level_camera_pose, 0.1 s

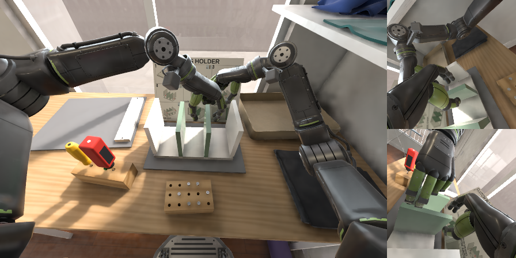R 85 309 431, -30 95 1, -91 -28 32, 46, tips 15 17 124, 24 78 126, 6 78 126, -9 41 66, -21 39 60. L 38 299 329, 0 100 0, -100 0 -10, 47, tips 15 -16 125, 24 -78 125, 6 -78 125, -10 -40 66, -21 -39 59. Base. Head 0 47. Camera 525, 0 73 68, 100 0 0
R521577358470595501409472532046t500500500i500500500m500500500r500500500l500500500 L509575332500600500400500490047t500500500i500500500m500500500r500500500l500500500 B500500500 E500500

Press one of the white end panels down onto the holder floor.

R524576358456590502415457531046 L517573332500600500400500490046t500499500m500500501l500500499 E499500
